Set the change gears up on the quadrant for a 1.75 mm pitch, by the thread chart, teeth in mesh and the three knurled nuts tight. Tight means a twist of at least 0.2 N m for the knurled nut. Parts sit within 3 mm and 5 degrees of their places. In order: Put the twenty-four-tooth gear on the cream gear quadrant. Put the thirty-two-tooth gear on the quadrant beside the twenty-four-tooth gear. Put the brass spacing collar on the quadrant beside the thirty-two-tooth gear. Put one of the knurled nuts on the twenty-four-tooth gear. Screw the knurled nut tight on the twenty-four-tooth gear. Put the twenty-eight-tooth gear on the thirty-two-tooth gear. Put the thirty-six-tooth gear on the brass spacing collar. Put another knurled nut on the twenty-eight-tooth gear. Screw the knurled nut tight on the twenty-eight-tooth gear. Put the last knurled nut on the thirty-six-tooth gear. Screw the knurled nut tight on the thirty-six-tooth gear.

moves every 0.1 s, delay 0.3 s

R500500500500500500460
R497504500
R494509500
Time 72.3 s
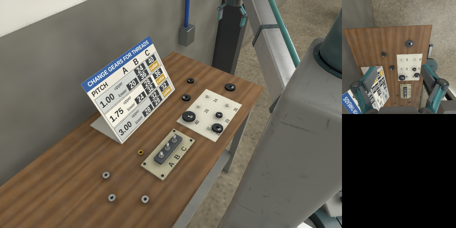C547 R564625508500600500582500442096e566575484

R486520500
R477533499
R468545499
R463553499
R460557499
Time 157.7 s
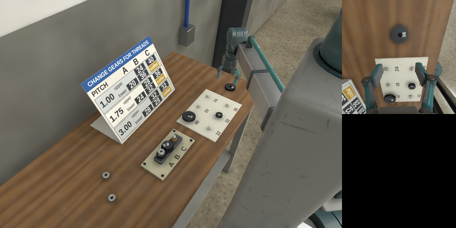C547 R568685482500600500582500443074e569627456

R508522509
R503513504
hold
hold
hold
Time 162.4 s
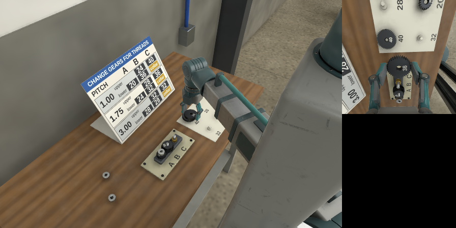C547 R517682420501600500582500443056e530626399

R475509470
R484510482
R492508491
hold
hold
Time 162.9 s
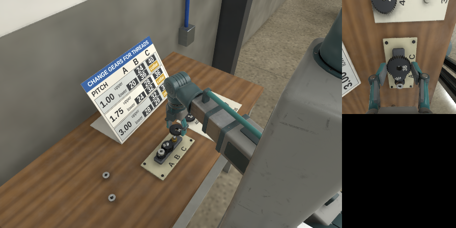C547 R503684402501600500582500443056e518628382

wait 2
R500500500500502500500
R500502500500504500500
R500504500500506500500
R500505500500507500500
R500505500500506500500
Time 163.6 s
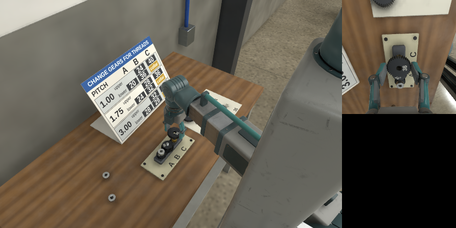C547 R502686400500600500582500442056e517629381

R500506500
R500506500
R501506500
R501506500
R501506500
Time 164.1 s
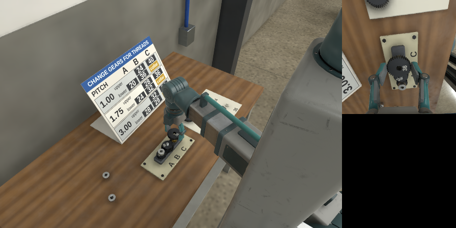C547 R502688400500600500577500436056e517631381

R500506500
R500506500
R500506500
R500506500
R500506500
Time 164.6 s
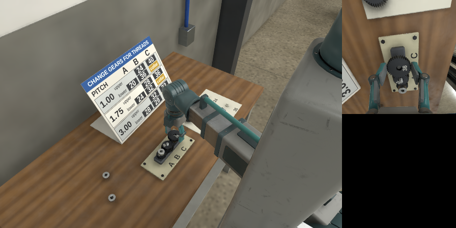C547 R502691401500600500577500436056e517633381

R500506500
R500505500
hold
hold
R500501500
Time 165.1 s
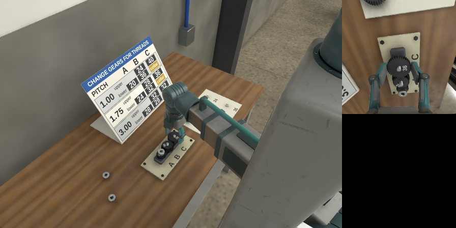C547 R502693401500600500577500436056e517635381

hold
hold
R500500500
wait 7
R500500500500500500514
R500500500500500500509
hold
hold
hold
hold
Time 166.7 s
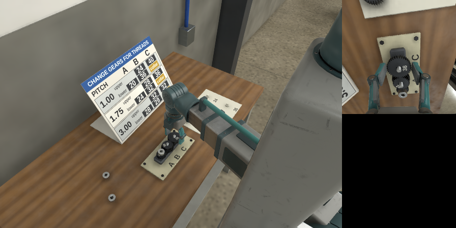C547 R502694401500600500577500436064e517636381

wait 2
R500494500
R500487500
R497478498500498500500
R492473495500495500478
R477473487500486500500
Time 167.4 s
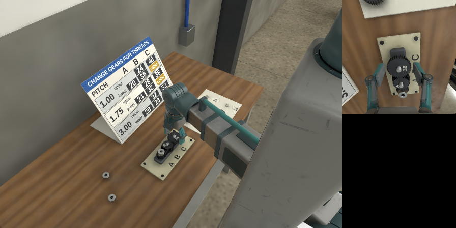C547 R502694401500600500577500436066e517636381

R462477479500477500500
R448485471500468500500
R440491466500463500500
R437496464500460500500
R435498463499459500500
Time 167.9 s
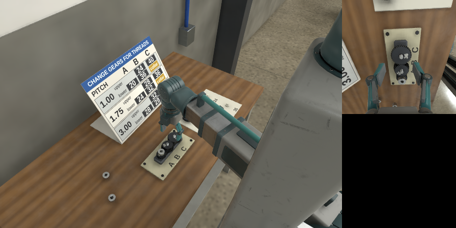C547 R496684397500600500584500445059e512628378

R435500463499458500500
R435501463499458500500
R435503463500458501500
R435505463500459501500
R436509464500460501500
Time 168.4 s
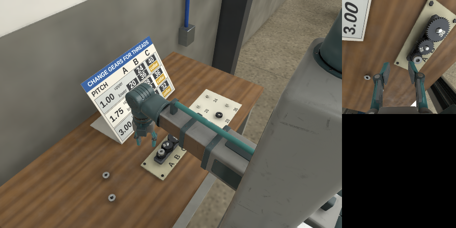C547 R472682384501600500600499495044e491626367

R439514466499462500500
R449521471499468500500
R460526478499475500500
R475524486500484501500
R487520492500491501500
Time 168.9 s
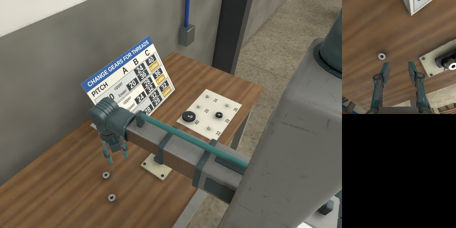C547 R447684369501600501588499548044e469628356

R495512496
hold
R499503500
hold
hold
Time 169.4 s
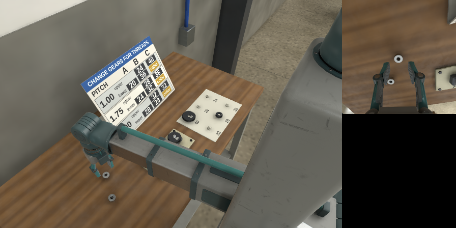C547 R437693363500600500574499567044e459635352

hold
R500506500
R500513500
R500521500
R500524500
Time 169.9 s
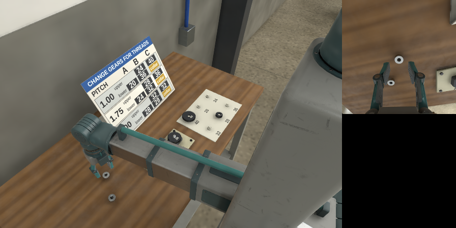C547 R437694363500600500574500568044e459636352

R500522500
R500517500
R500510500
hold
hold
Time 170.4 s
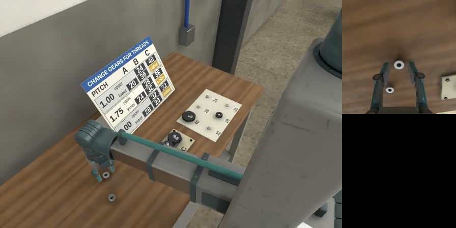C547 R437701363500600500574500568044e459642352

R500500500500500500472
hold
hold
hold
hold
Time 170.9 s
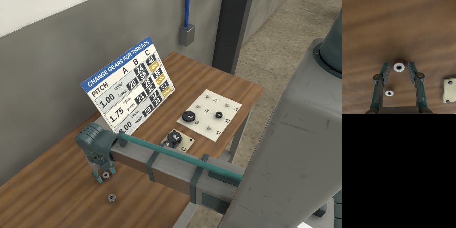C547 R437703363500600500574500568042e459644352

hold
hold
hold
R500494500
R501485500500499500500
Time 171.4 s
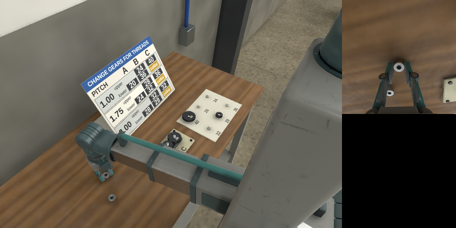C547 R437703363500600500574500568025e459644352

R505470502500497500500
R511457505500492500500
R524452511500483500500
R538454517500473500500
R551464523500465500500
R559473527500459500500
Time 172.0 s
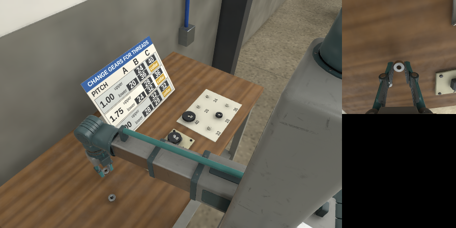C547 R438694364500600500571500571025e460638352

R563483529500456499500
R565490530500454499500
R566495531501453499500
R566498531501453500500
R565500530501453500500
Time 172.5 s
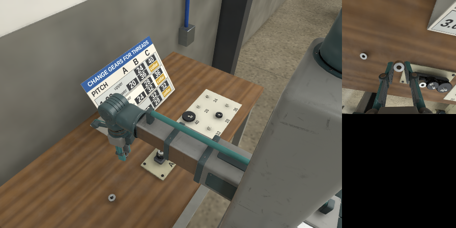C547 R459681373500600500528500596025e478626359

R563501529501455500500
R556504525501460499500
R546507521500466499500
R532510515500476499500
R520510509500485500500
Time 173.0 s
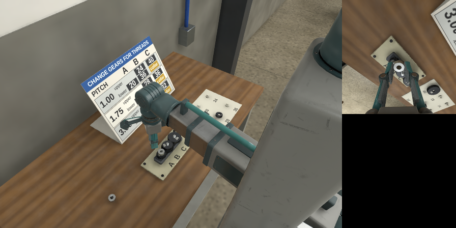C547 R484681386499600500467500594025e500625368

R510507505
R504504502
hold
hold
hold
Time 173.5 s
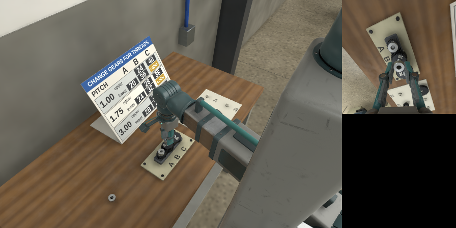C547 R495684391499600500443500582025e512628372

hold
R500502500
R500504500
R500505500
R500506500
R500506500
R500506500
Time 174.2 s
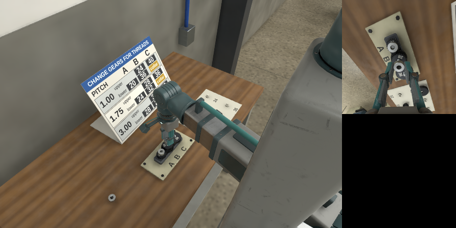C547 R495685391500600500443500582025e512628372

R500505500
R500505500
hold
hold
R500500500
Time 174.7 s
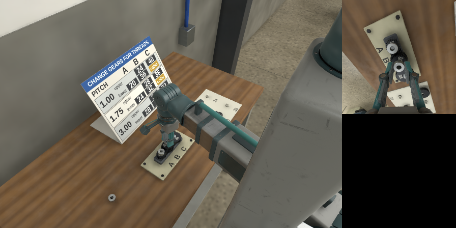C547 R495687391500600500443500582025e512630372

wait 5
R500500500500522500500
R500500500500544500500
R500500500500563500500
R500500500500570500500
R500500500500572500500
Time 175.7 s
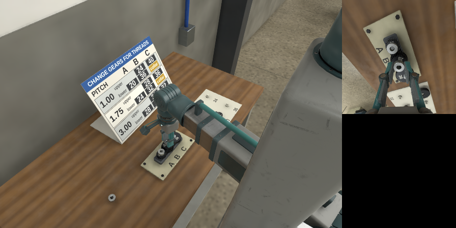C547 R495687391500600500445500584025e512631372

R500500500500573500500
R500500500499573500500
R500501500499574500500
R500501500499574500500
R500501500500574500500
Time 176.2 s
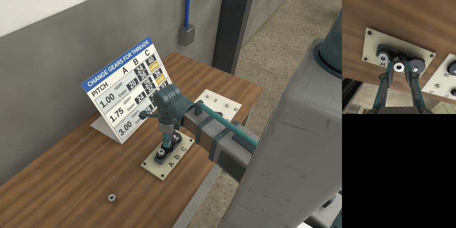C547 R495687391500600500522500598025e512631372

R500501500500574500500
R500501500500574500500
R500501500500574500500
R500501500500574500500
R500501500500574500500
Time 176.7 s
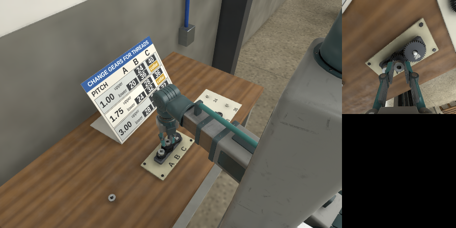C547 R495688391500600500594500535025e511631372

R500501500500573501500
R500501500500573501500
R500501500500574500500
R500501500500574500500
R500501500500574500500
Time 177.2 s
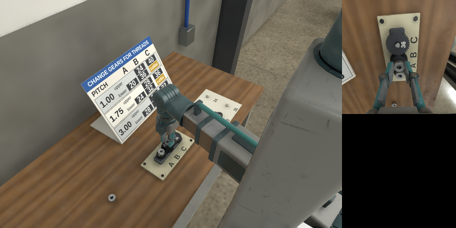C547 R495688391500600500574500433025e511631372

R500500500500574500500
R500500500500570500500
R500500500500552500500
hold
hold
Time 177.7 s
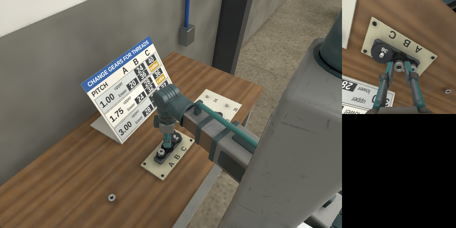C547 R495688391500600500484500401025e511631372

R500500500500504500500
hold
hold
R500500500500500500515
R500500500500500500508
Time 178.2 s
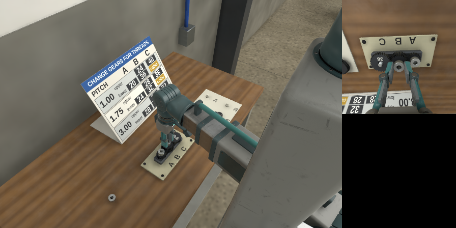C547 R495688391500600500442500419025e511631372

hold
hold
hold
hold
R500500500500496500500
R500500500500476500500
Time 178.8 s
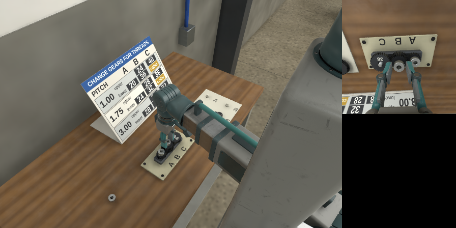C547 R495688391500600500442500419033e511631372

R500500500500452500500
R500500500500432500500
R500500500500423500500
R500500500500420500500
R500500500500419500500
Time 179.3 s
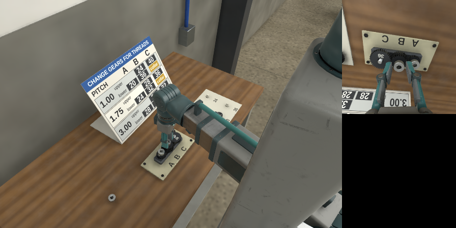C547 R495688391500600500467500406033e511631372

R500500500500419500500
R500500500500418500500
R500500500500418500500
R500500500500418500500
R500500500500419500500
